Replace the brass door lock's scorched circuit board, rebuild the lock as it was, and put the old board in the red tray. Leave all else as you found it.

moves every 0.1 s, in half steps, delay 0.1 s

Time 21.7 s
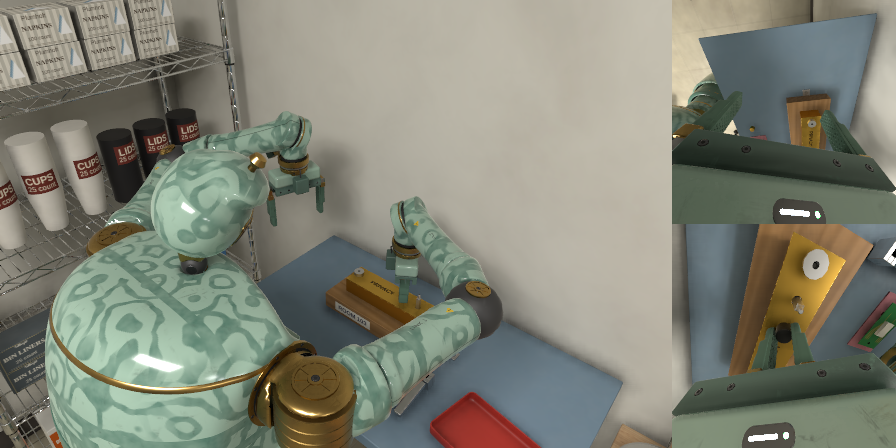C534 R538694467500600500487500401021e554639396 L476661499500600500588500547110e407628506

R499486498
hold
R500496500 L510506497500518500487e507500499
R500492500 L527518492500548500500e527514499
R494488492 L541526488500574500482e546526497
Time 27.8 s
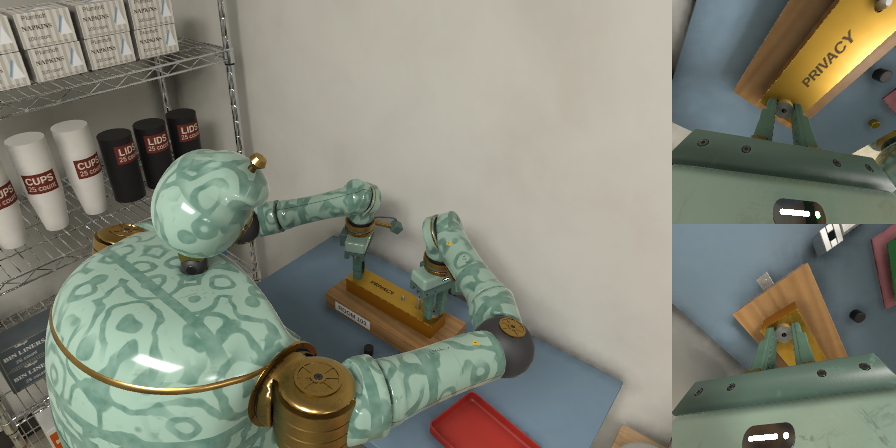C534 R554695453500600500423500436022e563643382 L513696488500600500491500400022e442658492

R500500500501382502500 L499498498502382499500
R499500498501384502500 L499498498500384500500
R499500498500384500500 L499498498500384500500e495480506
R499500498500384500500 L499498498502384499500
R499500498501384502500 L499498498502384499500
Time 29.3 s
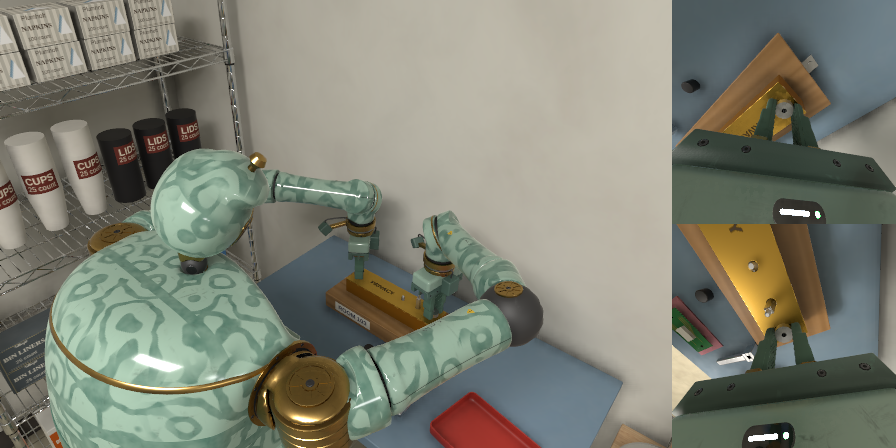C534 R554695453500600500563499577022e563627383 L513696488500600500490500599022e441635496

R499500498500384503500 L498498497500384500500
R499500498500384503500 L498498497500384500500
R499500498498384501500 L498498497500384500500
R499500498500390500500 L498498497499392498500
R499500498500432500500 L498498497500434500500
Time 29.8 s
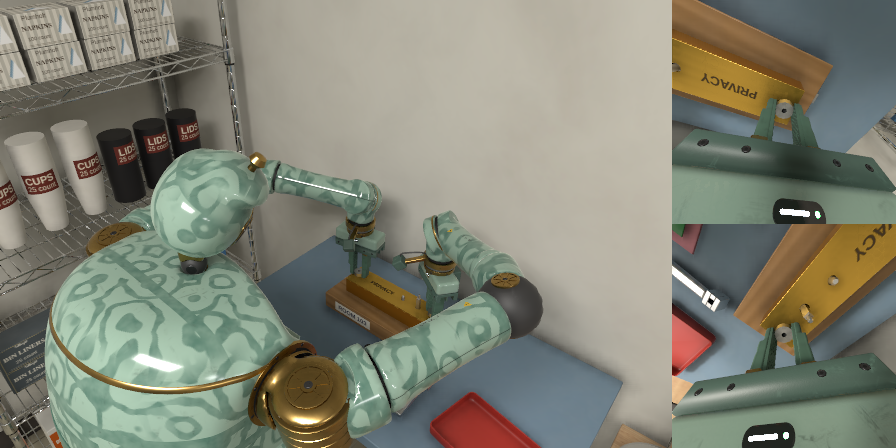C534 R554695453500600500469500595022e562625383 L513696488500600500411500545022e442629496

L498498497500478500500
R499500498500496500500
hold
hold
R499500498500502500510 L498498497500502500510
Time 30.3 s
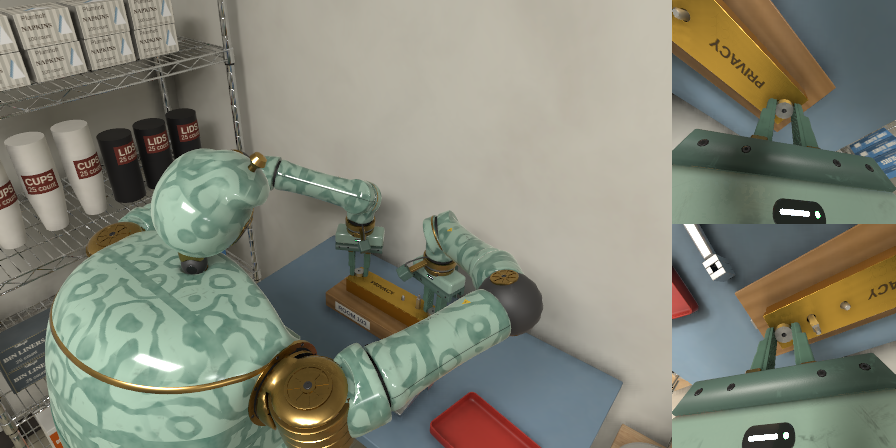C534 R554694453500600500442500581022e562624383 L513696488500600500401500516022e442626495

hold
hold
R500498500
R500498500500508500500 L502500499500508500500
R500498500500548500500 L500500497500548500500
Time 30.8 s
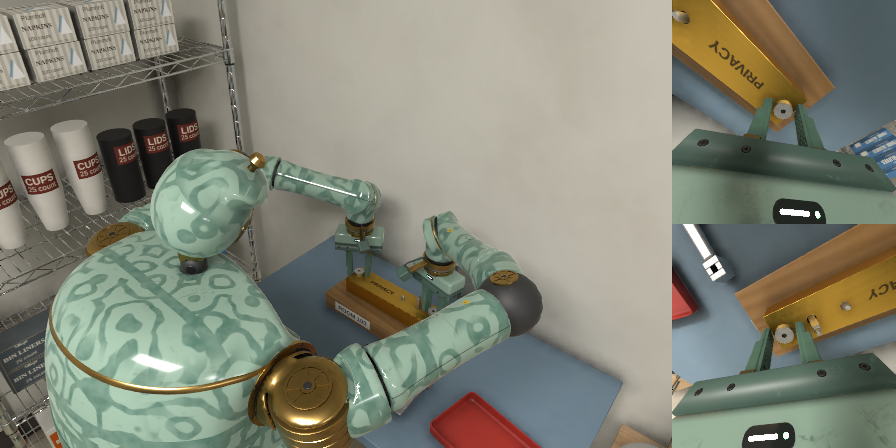C534 R553695453500600500442500582032e562624383 L513696488500600500401500517032e442626495

R500498500500590500500 L499498498500590500500
R500500500500608500500 L497498500500608500500
R499500498499612498500e503516498 L498500501500612500500
R499498498499612498500 L500500500500612500500
R499498498502612499500 L500500500501612502500
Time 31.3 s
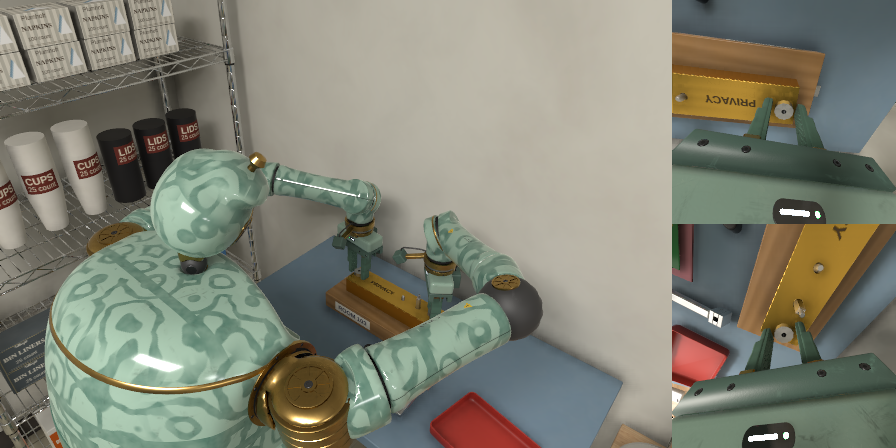C534 R554695453500600500517500599032e562626383 L513696488500600500442500582032e441633496

R500500500502612499500 L499500498501612502500
R499500498499612498500 L499500498500612500500
R499498498499612498500 L499498498500612500500
R498498501500612500500 L500498500500612500500
R500500500500612500500 L500500500501612502500
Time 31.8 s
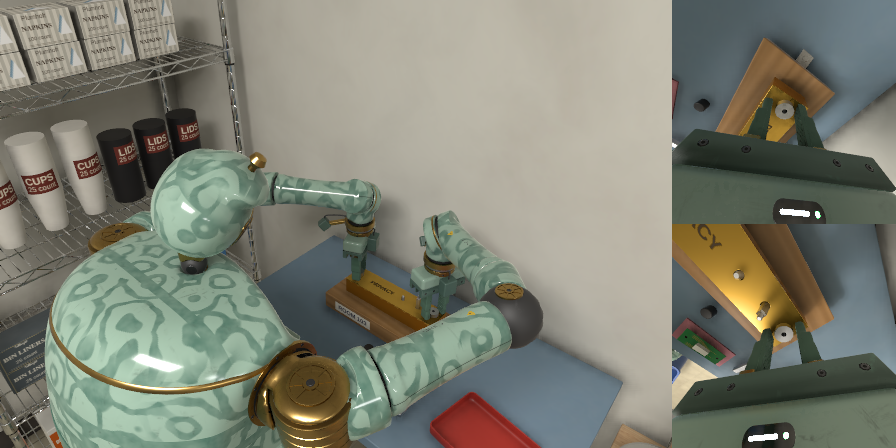C534 R554695453500600500594500533032e563630382 L513696488500600500544500590032e440640497

R500500500500612497500 L499500498501612502500
R497498500500612497500 L499500498500610500500
R499498498500612500500 L499500498500612500500
R499500498500612500500 L499500498500612500500
R499500498499612498500 L500498500500612500500
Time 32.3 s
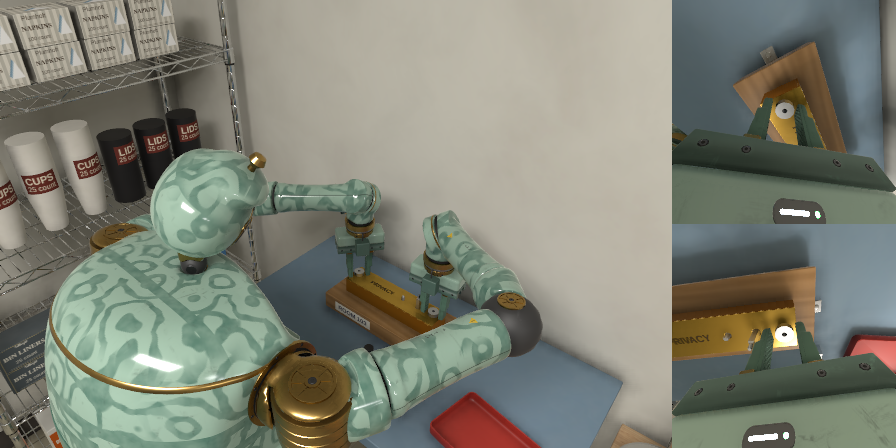C534 R554695453500600500566501425032e564635382 L513696488500600500600500494032e441649495

R500498500499612498500 L500498500501612502500
R500498500500612500500e500526497 L499500498501612502500
R499500498500612500500 L499500498500612500500
R499500498499612498500 L500500500500612500500
R497498500499612498500 L500500500500612500500
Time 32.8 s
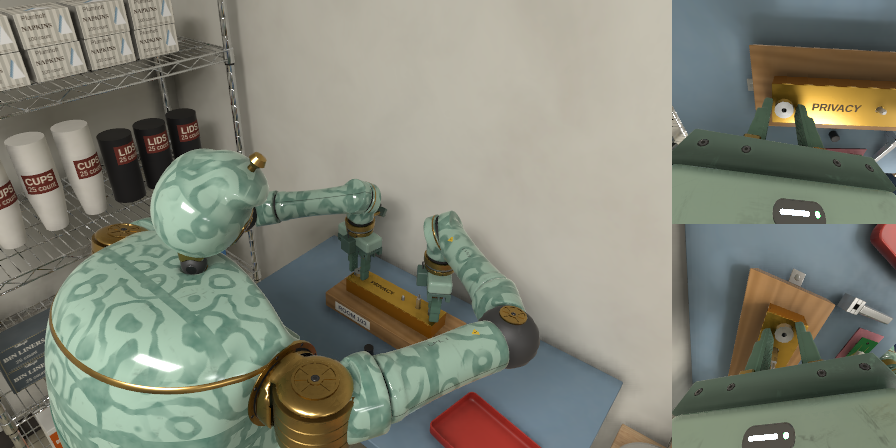C534 R554695453499600500466500406032e564641382 L513696488500600500542500409032e442656493

R497498500499604498468 L499498498501604502468e507528487
R500500500500564500500 L499498498501564502500
R499500498500522500500
L500500497500502500500
R499500498500492500500 L500500497500492500500
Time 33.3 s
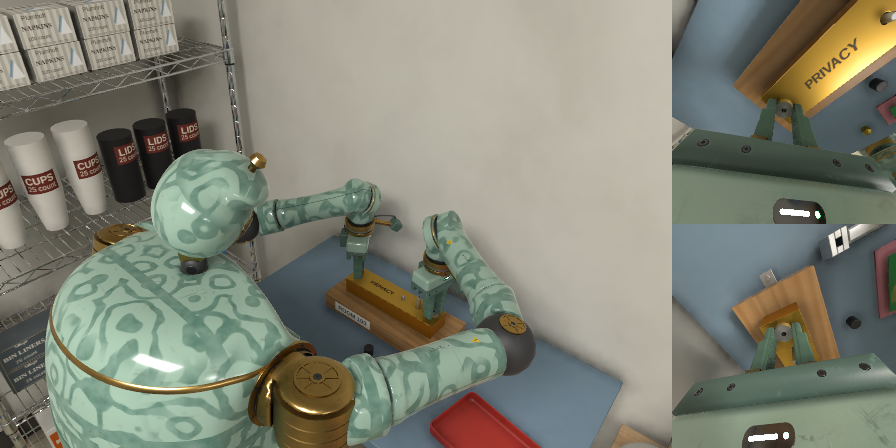C534 R553695454500600500418500442023e563643382 L513696488500600500483500401022e443659491

R499500498500450500500 L500500497499450498500
R499500498500406500500 L500500497499406498500
R499500498501388502500 L499500498499386498500
R502500499501384502500 L500500500499384498500
R502500499500384500500 L500500500500384500500
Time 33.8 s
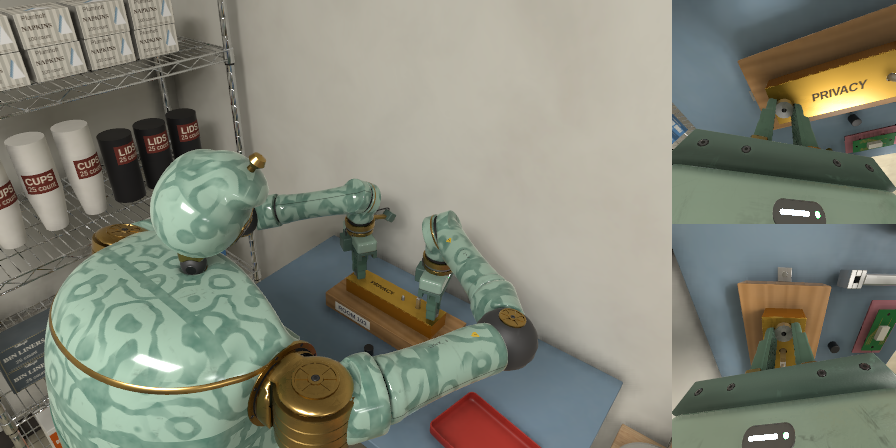C534 R553694453500600500464500407022e564640382 L513696488500600500541500409022e442655493

R502500499500384500500 L500500500500384500500
R502500499500384500500 L500500500502384499500
R500500500500384500500 L500500500502384499500
R500500500500384500500 L498500501502384499500
R500500500501382502500 L498500501500384497500
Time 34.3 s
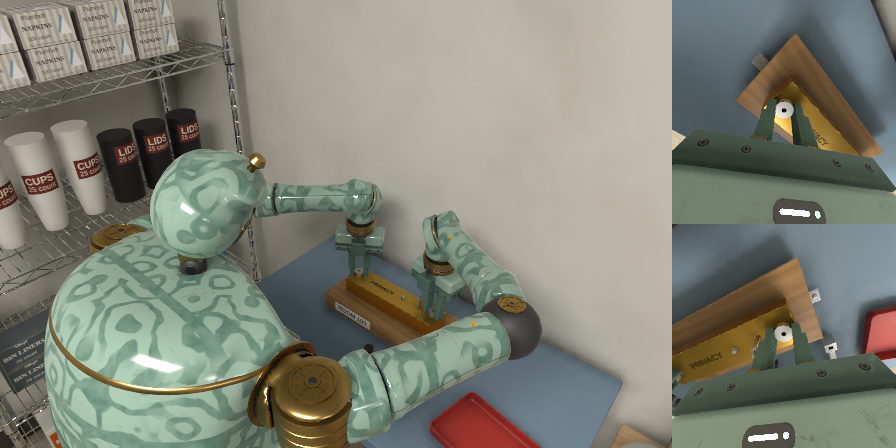C534 R553694453500600500575500434022e564633382 L513696488500600500600500507022e441645496

R500500500501382502500 L498500501500384497500e498480504
R500500500501384502500 L498500501500384500500
R500500500500384500500 L498498501500384500500
R498500501498384501500 L497498500500382500500
R498500501498384501500 L497498500500382500500
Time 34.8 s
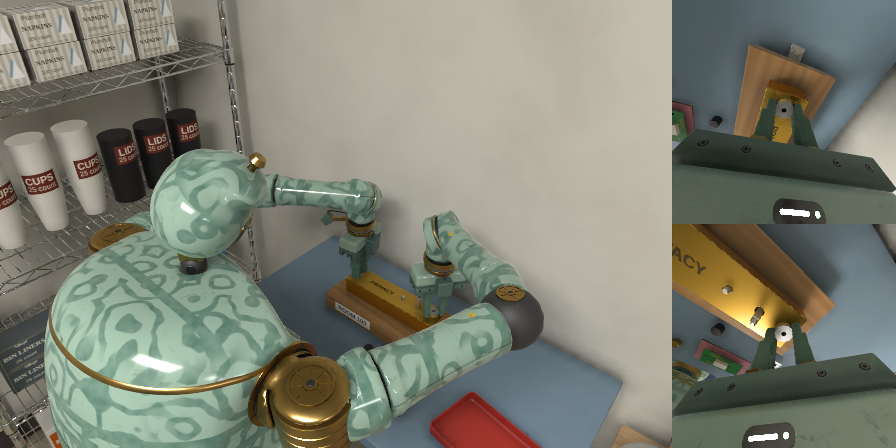C534 R554694453500600500592500538022e563629383 L513696488500600500538500592022e441638496

R498500501500384503500 L497498500502384499500
R497500500500382503500 L497498500502384499500
R497500500501382502500 L497498500500384500500
R497500500500384500500 L497498500500386500500
R497500500500384500500 L497498500500384500500
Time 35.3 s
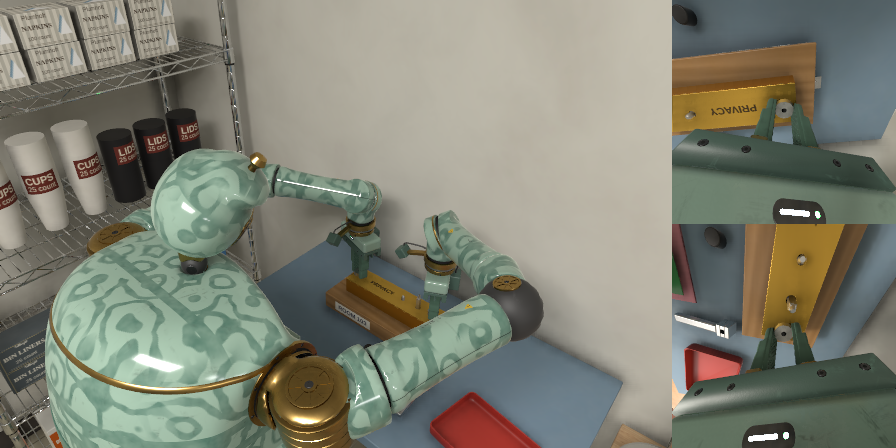C534 R554694453500600500517500598022e562626383 L513696488500600500442500582022e441632496

R497500500498384501500 L497498500502384499500
R496500498498392501500 L499498498502392499500
R496500498498432501500 L499498498500434500500
R496500498498476501500 L499498498500478500500
hold
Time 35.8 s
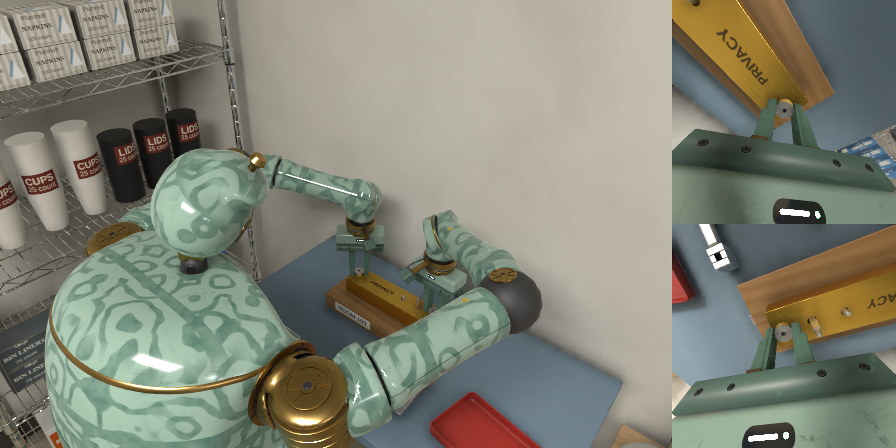C534 R554694454501600500430500572022e562623384 L513696489500600500400500501022e442625495

hold
R496500498500500500510 L499498498500500500510
hold
hold
hold
